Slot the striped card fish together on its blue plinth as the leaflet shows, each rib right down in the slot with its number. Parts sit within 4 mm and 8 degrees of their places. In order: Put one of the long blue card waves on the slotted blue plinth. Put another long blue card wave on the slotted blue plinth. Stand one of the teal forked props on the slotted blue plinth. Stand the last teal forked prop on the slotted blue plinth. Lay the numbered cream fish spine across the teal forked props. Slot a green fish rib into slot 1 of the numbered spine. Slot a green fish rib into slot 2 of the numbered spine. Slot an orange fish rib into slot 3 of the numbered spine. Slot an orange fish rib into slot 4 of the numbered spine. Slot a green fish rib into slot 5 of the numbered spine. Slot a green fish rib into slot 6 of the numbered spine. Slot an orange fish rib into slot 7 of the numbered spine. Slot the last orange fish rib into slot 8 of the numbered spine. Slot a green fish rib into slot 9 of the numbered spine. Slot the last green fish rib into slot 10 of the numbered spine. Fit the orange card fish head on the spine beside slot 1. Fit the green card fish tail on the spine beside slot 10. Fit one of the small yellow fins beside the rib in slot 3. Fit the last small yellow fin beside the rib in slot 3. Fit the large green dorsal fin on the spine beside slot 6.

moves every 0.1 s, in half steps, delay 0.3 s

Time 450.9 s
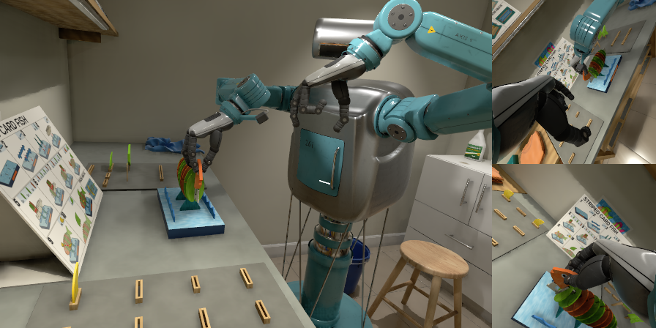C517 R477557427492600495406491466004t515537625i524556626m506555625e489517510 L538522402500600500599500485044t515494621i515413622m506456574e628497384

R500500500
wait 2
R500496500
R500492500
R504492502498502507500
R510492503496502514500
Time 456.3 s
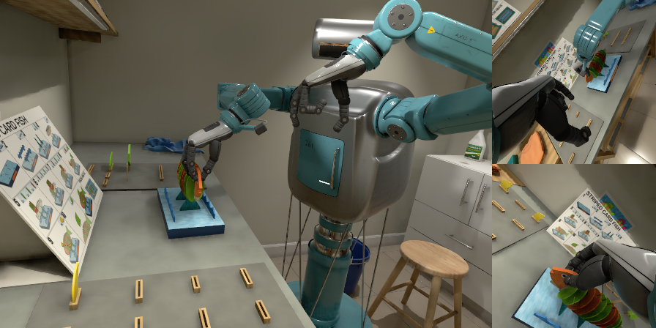C517 R477562427489599498406489468004t515537625i524556625m506556626e490520508 L538522402500600500599500485044t515494621i515413622m506456574e628497384

R500518500
R500510500
hold
hold
hold
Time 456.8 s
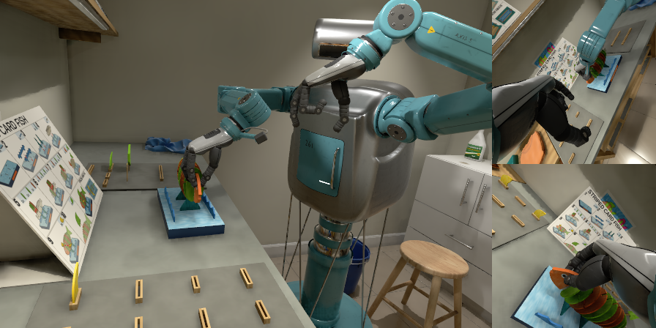C517 R477567427486599499406487468004t515537625i524556625m506556626e491522508 L538522402500600501599500485044t515494621i515413622m506456574e628497384

Rt500502499i500499500m500499499
Rt500499500i500499500m500499500
Ri500501500m500501500
Rt500499500i500502500m500502500
Rt500498500i500503500m500503500
Rt500497500i500503500m500503500
Rt500496500i500505500m500505500
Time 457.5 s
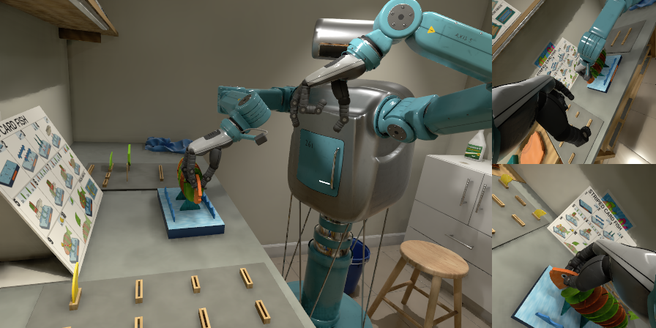C517 R477567427486599499406487468006t515535625i524556625m506556626e491523508 L538522402500600500599500485044t515494621i515413622m506456574e628497384

hold
hold
hold
R502500499
R503496500
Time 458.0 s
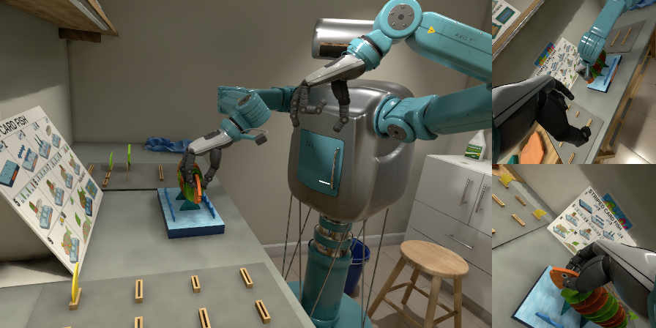C517 R477567427486599499406487468016t515531625i524562625m507562626e491523508 L538522402500600500599500485044t515494621i515413622m506456574e628497384

R503494500
R500492500
hold
hold
hold
hold
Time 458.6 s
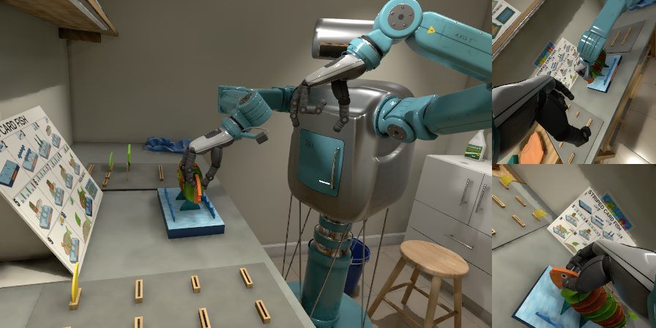C517 R477566427487599499406487468017t515531625i524562625m507563626e491522508 L538522402500600500599500485044t515494621i515413622m506456574e628497384

R501492502t500497500i499503500m500503500
R503480500
R504458502t500498500i500502500e500472500
R504444505e498464507
R491440517e490466516
R475448536e476474534
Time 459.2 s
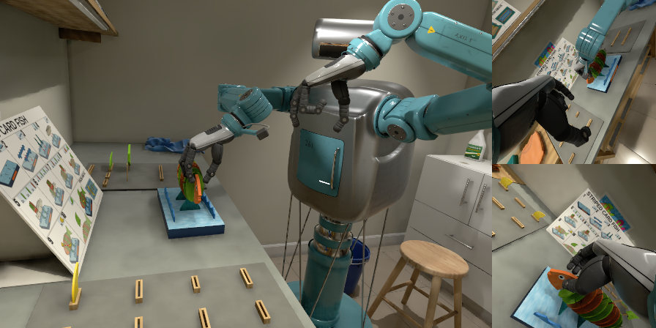C517 R478561427486599499406487468022t515528625i524565625m507565626e491519508 L538522402500600501599500485044t515494621i515413622m506456574e628497384

R455466559499500498500e458482559
R440486576
R432498585500502497500
R432500588
R432500588500502497500
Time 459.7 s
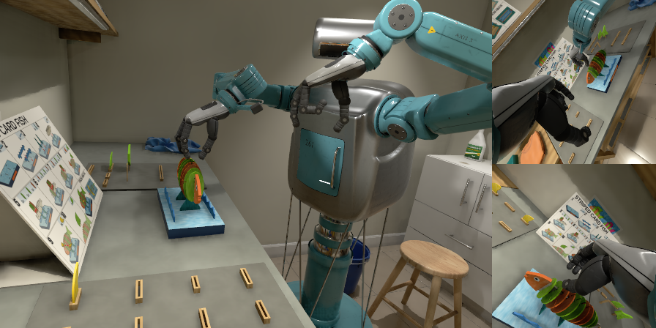C517 R470550439487599498406487468022t515528625i524565625m507566626e483514519 L538522402500600501599500485044t515494621i515413622m506456574e628497384

R432500588e469504593
R432500588e477502590
R432500588500502497500e484502589
R432500588e490504587
R430500589e495504583
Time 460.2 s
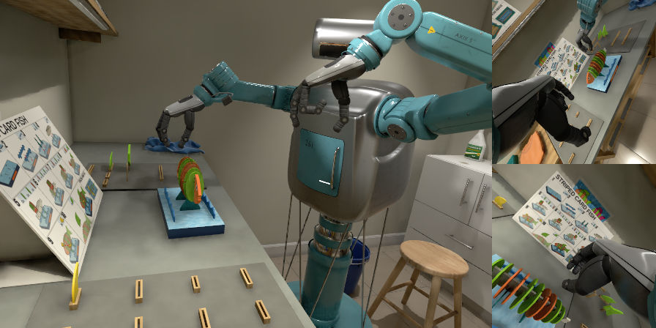C517 R452550462488599498406488469022t515528625i524565625m507566626e474515543 L538522402500600501599500485044t515494621i515413622m506456574e628497384

R429500587500500497500e499506582
R430500586500502497500e504506576
R432500588e508504571
R432500588499502498500e511504568
R432500588e512504560
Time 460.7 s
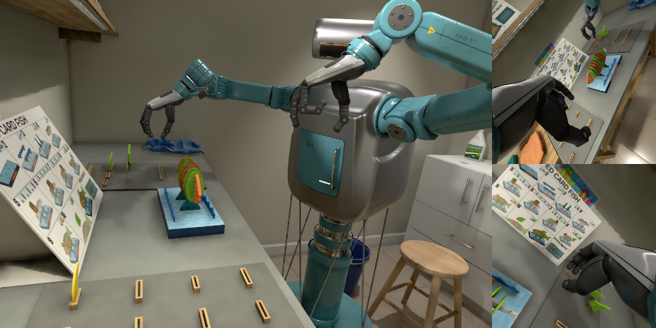C517 R434550485491600498405491470022t515528625i524565625m507566626e473517565 L538522402500600501599500485044t515494621i515413622m506456574e628497384

R432500588500502497500e513504551
R433506586e513504546
R433514583
R437532578
R443548573499502498500
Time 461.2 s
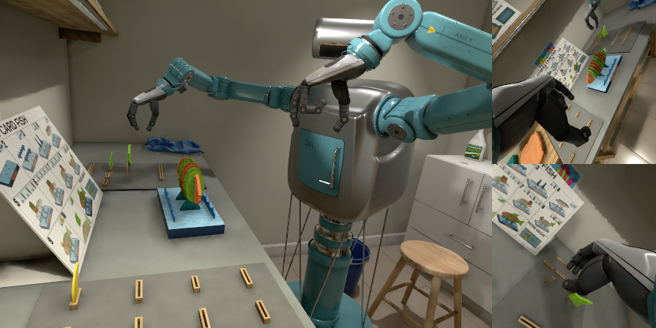C517 R417551508493600498405493471022t515528625i524565625m507566626e476518581 L538522402500600501599500485044t515494621i515413622m506456574e628497384

R447562568
R452566559
R464566544500500500500
R477562529
R487546513
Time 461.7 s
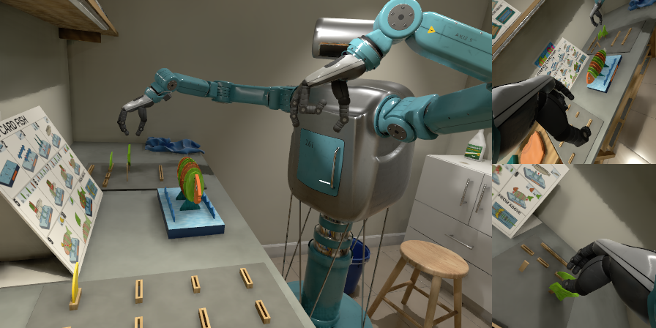C517 R402563527494600498404494472022t515528625i524565625m507566626e479523587 L538522402500600501599500485044t515494621i515413622m506456574e628497384

R494530502
R499514498
hold
hold
hold
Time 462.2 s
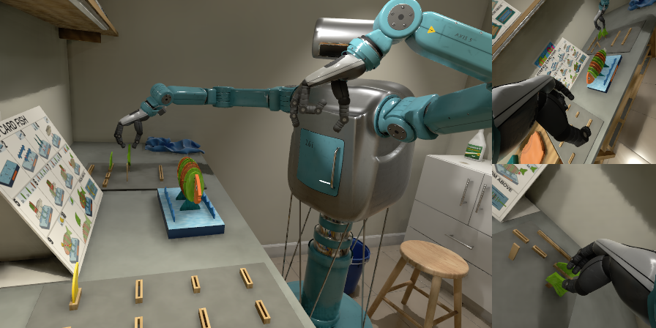C517 R398574531494600498404494472022t515528625i524565625m507566626e479527587 L538522402500600500599500485044t515494621i515413622m506456574e628497384

R501508502t500506500i500495500m500494500
R501514502
R501522502t500506500i500495500m500494500e500502500
R500528500502500499500t500506500i500494500m500494500e496500495
R499530498t500505500i500494500m500494500
R499528498t500506500i500494500m500493500
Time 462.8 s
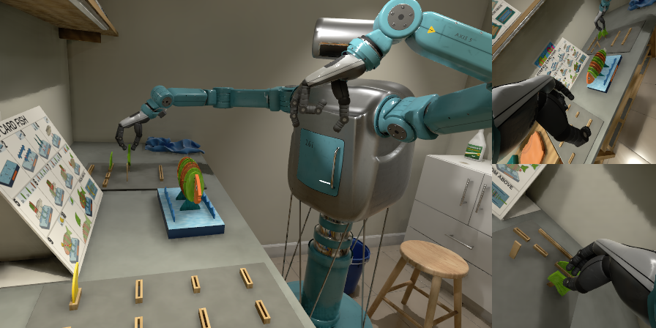C517 R399577531494600498404494472011t515534625i524560626m507560626e479527587 L538522402500600500599500485044t515494621i515413622m506456574e628497384

R500522500t500502499i499498499m500498499
R500518500t501506498i499498499m500498498
R500514500
hold
hold
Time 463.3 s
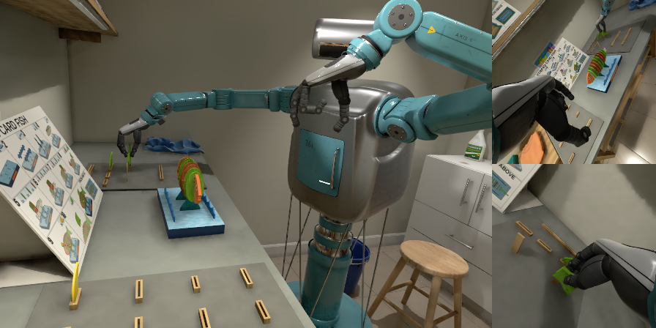C517 R399583531494600499404494472004t515537625i524556626m507555626e479529586 L538522402500600500599500485044t515494621i515413622m506456574e628497384

hold
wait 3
R500496500
R500490500
R500482500
R500474500
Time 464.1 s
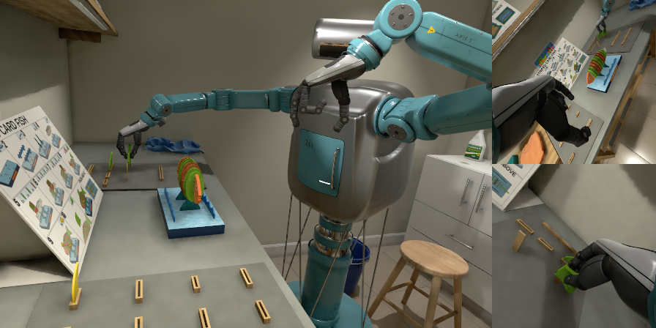C517 R399583531494600499404494472004t515537625i524556626m507556626e479529586 L538522402500600500599500485044t515494621i515413622m506456574e628497384

R500470500
R500468500
R500462500
R502454499
R509442493498500501500
